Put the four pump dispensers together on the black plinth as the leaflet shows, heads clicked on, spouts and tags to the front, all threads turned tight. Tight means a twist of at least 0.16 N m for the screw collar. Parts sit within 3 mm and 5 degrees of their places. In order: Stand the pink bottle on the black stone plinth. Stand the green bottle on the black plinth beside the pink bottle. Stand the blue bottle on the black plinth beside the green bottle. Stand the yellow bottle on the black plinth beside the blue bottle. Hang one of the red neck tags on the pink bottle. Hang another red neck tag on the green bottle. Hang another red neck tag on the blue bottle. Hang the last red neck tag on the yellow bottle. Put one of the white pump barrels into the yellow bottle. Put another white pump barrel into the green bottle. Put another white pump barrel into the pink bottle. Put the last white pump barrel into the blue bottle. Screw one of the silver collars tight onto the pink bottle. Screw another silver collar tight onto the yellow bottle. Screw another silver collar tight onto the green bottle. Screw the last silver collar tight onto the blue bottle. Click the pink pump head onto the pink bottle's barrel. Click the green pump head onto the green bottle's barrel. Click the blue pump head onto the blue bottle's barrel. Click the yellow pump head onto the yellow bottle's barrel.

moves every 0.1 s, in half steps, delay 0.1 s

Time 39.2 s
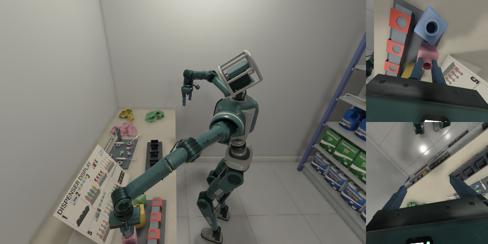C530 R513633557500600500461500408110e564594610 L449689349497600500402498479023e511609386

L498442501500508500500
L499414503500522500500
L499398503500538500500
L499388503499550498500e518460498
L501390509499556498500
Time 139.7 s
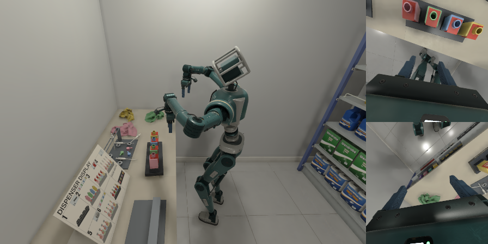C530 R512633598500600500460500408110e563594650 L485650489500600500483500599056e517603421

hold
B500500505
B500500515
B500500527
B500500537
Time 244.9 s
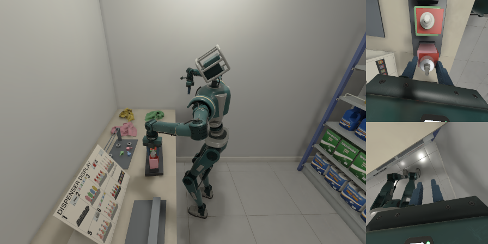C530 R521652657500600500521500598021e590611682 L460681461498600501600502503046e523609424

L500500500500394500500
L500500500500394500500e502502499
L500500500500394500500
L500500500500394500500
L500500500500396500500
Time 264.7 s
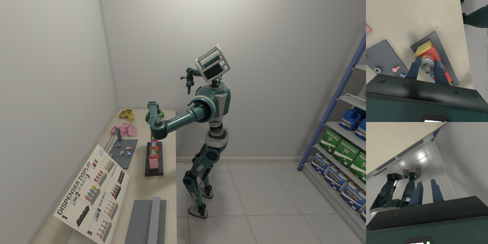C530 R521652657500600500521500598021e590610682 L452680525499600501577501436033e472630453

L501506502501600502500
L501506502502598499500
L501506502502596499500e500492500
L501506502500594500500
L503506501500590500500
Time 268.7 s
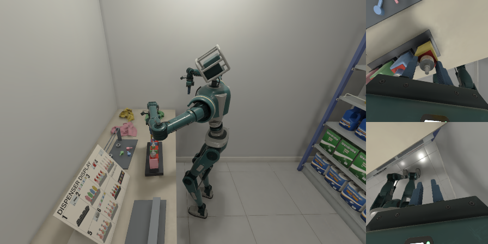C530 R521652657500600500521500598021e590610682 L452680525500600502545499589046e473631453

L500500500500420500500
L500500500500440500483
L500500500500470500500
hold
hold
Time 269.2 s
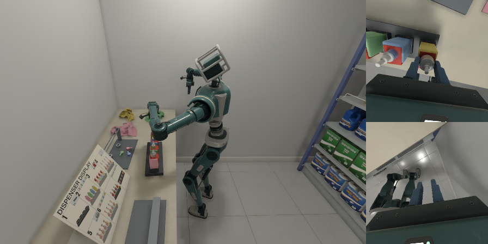C530 R521652657500600500521500598021e590610682 L452680525500600502487498599034e473632453

hold
L500500500500500500495
L500500500500516500500
L500502500500546500500
L500502500500572500500
L500502500500582500500
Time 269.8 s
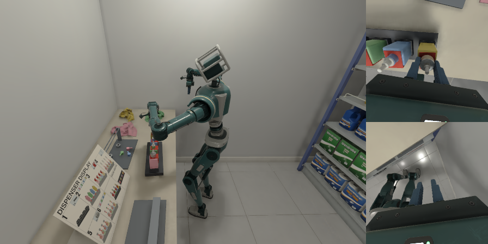C530 R521652657500600500521500598021e590610682 L452680525500600502509498600033e473632453

L498502501500588500500
L498502501500594500500e499492498
L500502500500598500500
L500502500501600502500
L500502500501604502500
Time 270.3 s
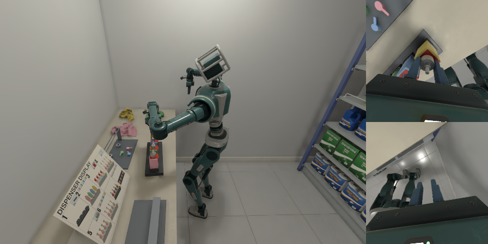C530 R521652657500600500521500598021e590610682 L452680525500600501580499560033e473631453

L498502501500606500500
L498502501500608500500
L498504501500610500500
L500504500501610502500
L500502500501610502500
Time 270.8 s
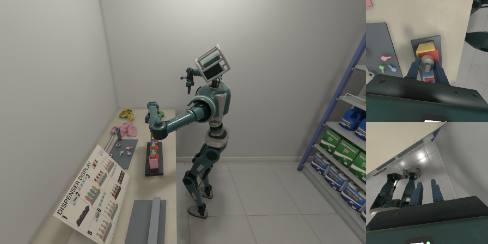C530 R521652657500600500521500598021e590610682 L452681525500600501594501467033e473631453

L499502503500610500500e499492498
L499502503500610500500
L499504503500608500500
L500504500503606501500
L500502500502602499500
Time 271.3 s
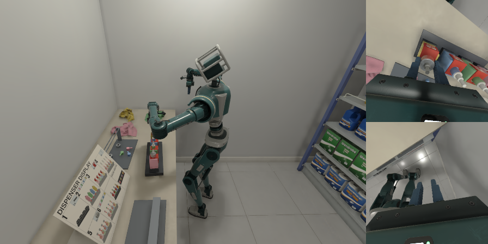C530 R521652657500600500521500598021e590610682 L452681525499600501524501403033e473629453

L501502502502600499500
L499502503500596500500
L501502502500592500500
L501502502502586499500
L501502502502580499500
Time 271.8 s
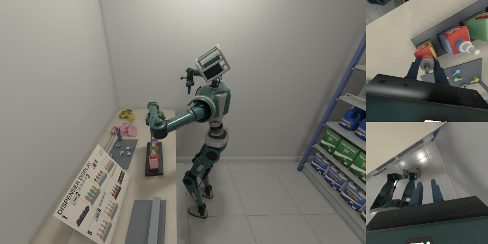C530 R521652657500600500521500598021e590610682 L451681525499600501441500420033e473629453

L501502502502560499500
L501502502502530499500
hold
hold
L500502500502500499513
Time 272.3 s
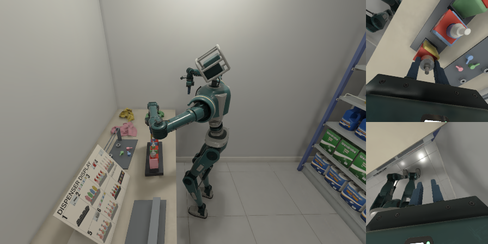C530 R521652657500600500521500598021e590610682 L451681525499600502417500445033e473629453

hold
hold
hold
L500500500500494500500
L500498500500468500500e498492501
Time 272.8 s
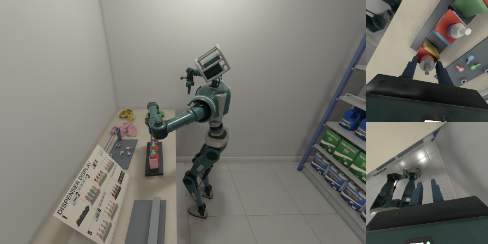C530 R521652657500600500521500598021e590610682 L452681525500600502417501445046e473630452

L500498500500440500500
L500498500500422500500
L500500500500416500500
L500500500500410500500
L500500500500406500500
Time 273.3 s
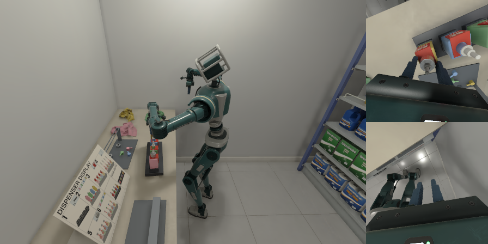C530 R521652657500600500521500598021e590611682 L452681525499600502463502407046e473629452

L500500500500402500500
L500500500500398500500
L500500500500394500500
L500500500500392500500e498496504
L500500500500392500500
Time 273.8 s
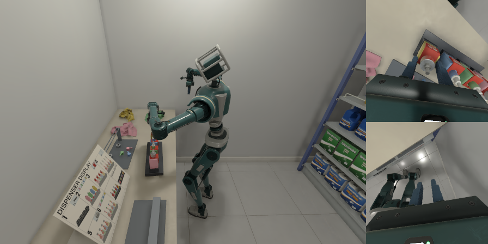C530 R521652657500600500521500598021e590611682 L452681525499600502552502415046e473630453

L500500500500390500500
L500500500500390500500
L500500500500390500500
L500500500500390500500
L500500500500392500500
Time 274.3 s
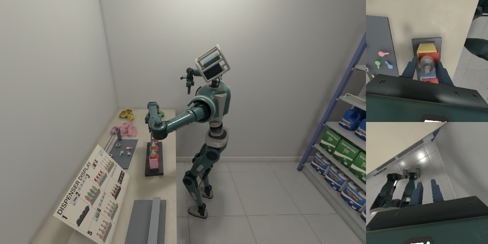C530 R521652657500600500521500598021e590610682 L452681525500600501600500498046e473631453

L500500500500394500500e501498497
L500500500500396500500
L500500500500398500500
L500500500500402500500
L500500500500408500500
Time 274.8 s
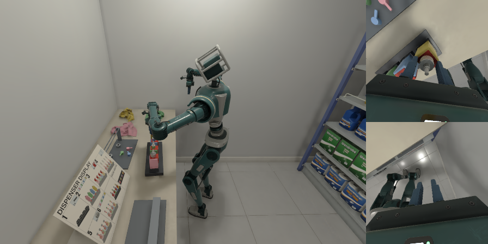C530 R521652657500600500521500598021e590611682 L452681525500600501566499575046e473631453

L500500500500412500500
L500502500500416500500
L500500500500426500482
L500500500500454500500
hold
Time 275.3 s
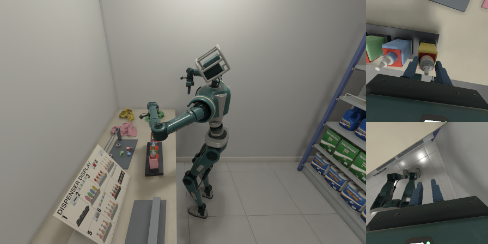C530 R521652657500600500521500598021e590611682 L451681525500600502490498599038e473632453

hold
L500500500500506500500e498492501
L500500500500532500500
L500500500500560500500
L500502500500578500500
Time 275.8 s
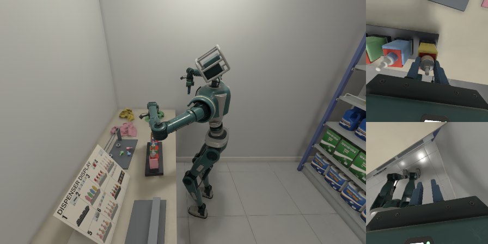C530 R521652657500600500521500598021e590611682 L452681525500600502502498600033e473631453

L500502500500586500500
L500502500500590500500
L500502500500594500500
L500502500501600502500
L500502500501602502500
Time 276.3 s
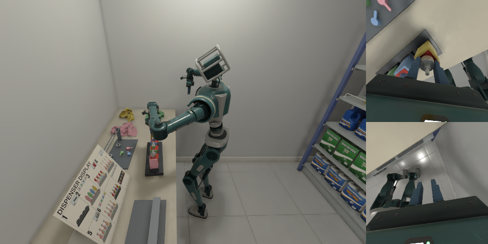C530 R521652657500600500521500598021e590611682 L452681525500600501574499567033e473631453

L500502500500606500500
L498502501500608500500e498492501
L498502501500608500500
L500502500501608502500
L500502500501610502500
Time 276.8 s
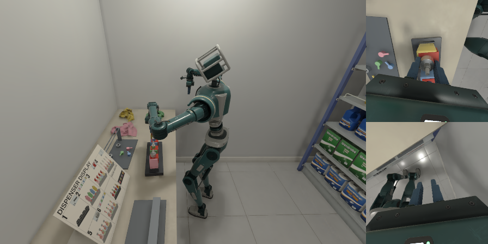C530 R521652657500600500521500598021e590610682 L452681525500600501597500477033e473630453

L498502501501612502500
L498502501500610500500
L498502501500608500500
L499502503501606502500
L501502502503604501500
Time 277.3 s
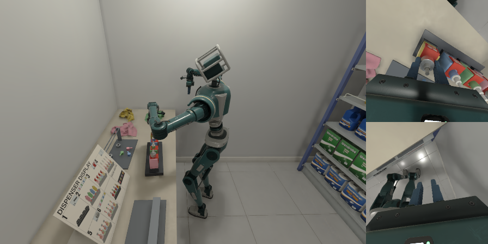C530 R521652657500600500521500598021e590610682 L452681525499600501533501406033e473630453

L500502500502602499500e501492497
L499502503500598500500
L499502503500594500500
L501500502500590500500
L501500502502586499500
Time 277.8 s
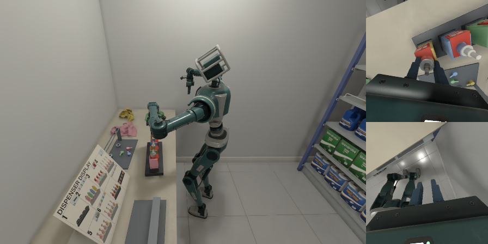C530 R521652657500600500521500598021e590611682 L451681525499600501448501414033e473629453

L500500500502576499500
L500500500500548500500
L501500502500520500500
hold
hold
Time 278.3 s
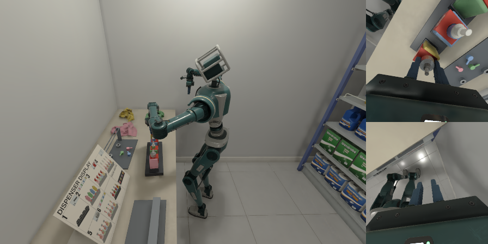C530 R521652657500600500521500598021e590611682 L452681525499600502417500444033e473629452

L500500500500502500515
hold
hold
hold
hold
